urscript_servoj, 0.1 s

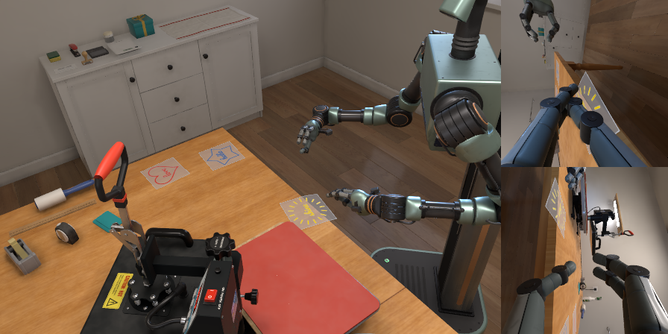R joints 11 15 73 105 -82 -95, 520 -123 87, 21 98 0, 0 0 100, 24, tips 0 -21 145, 12 20 147, -12 20 146. L joints -41 -1 129 52 -41 -60, 371 114 40, 74 -52 -42, -37 22 -91, 0, tips 0 -24 142, 12 -18 156, -12 -22 156. Torso joints 651. Camera 322 1244 1062, 23 -76 -61, -97 -23 -8
servoj([0.1980, 0.2627, 1.2826, 1.8380, -1.4373, -1.6503]) # right
rq_move(206) # right
set_thumb([0.000, -0.021, 0.145]) # right
set_index([0.012, 0.020, 0.147]) # right
set_middle([-0.012, 0.020, 0.146]) # right
servoj([-0.7177, -0.0178, 2.2593, 0.9050, -0.7218, -1.0387]) # left
rq_move(255) # left
set_thumb([0.000, -0.024, 0.142]) # left
set_index([0.012, -0.018, 0.156]) # left
set_middle([-0.012, -0.022, 0.156]) # left
set_torso([0.651])

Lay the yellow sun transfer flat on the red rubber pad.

rq_move(207) # right
set_index([0.012, 0.020, 0.146]) # right
servoj([-0.6983, 0.0184, 2.0798, 1.3510, -0.6321, -1.4837]) # left
set_thumb([0.000, -0.031, 0.137]) # left
set_index([0.012, -0.013, 0.154]) # left
set_middle([-0.012, -0.016, 0.156]) # left
